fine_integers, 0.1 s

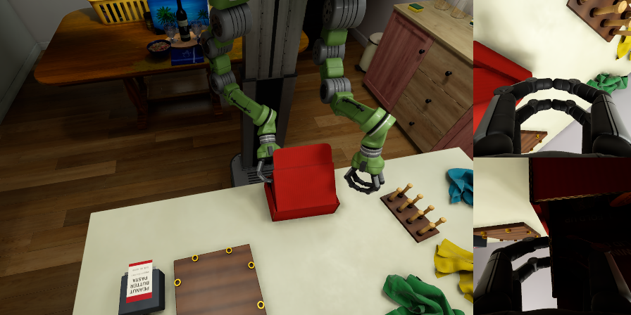R 483 -108 127, 83 -1 -56, 5 100 5, 0, tips 18 -8 130, 18 6 130, -18 7 131, -18 -8 131. L 575 182 163, 32 3 -95, 74 62 27, 0, tips 18 7 131, 18 -6 131, -18 -7 131, -18 6 131. Base. Camera 959 -293 929, -61 7 -79, 14 99 -3
48317,-10756,12733,833,21657,322,0,1797,-827,12977,1842,578,13012,-1842,657,13096,-1842,-759,13090,57514,18152,16344,12425,25711,2422,0,1844,707,13069,1842,-606,13088,-1842,-658,13099,-1842,638,13083,0,0,0

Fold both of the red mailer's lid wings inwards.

48402,-10770,12652,856,21632,344,12,1810,-35,12466,1842,-858,12057,-1842,-936,11911,-1842,814,12055,61382,14291,16034,16451,24120,2184,0,1844,475,12903,1842,-226,12911,-1842,-280,12921,-1842,266,12905,4,-4,-1
